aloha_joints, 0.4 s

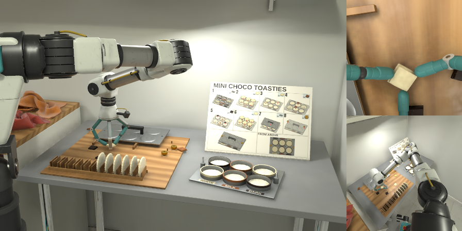R joints 82 74 -109 123 70 -68 -62, 438 -367 762, 0 0 -100, -42 91 0, 32, tips 0 -22 166, 21 10 167, -20 10 167. Torso joints 346. Base. Camera -1042 -249 1421, 92 -24 -32, -25 -97 1
[1.434, 1.294, -1.904, 2.146, 1.229, -1.183, -1.077, 0.18, 0.000, -0.022, 0.166, 0.021, 0.010, 0.167, -0.020, 0.010, 0.167, 0.346, 0.000, 0.000, 0.000]

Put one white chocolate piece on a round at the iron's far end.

[1.485, 1.491, -1.844, 2.230, 1.302, -1.264, -1.106, 0.10, 0.000, -0.020, 0.165, 0.015, 0.009, 0.165, -0.013, 0.008, 0.164, 0.346, 0.000, 0.000, 0.000]
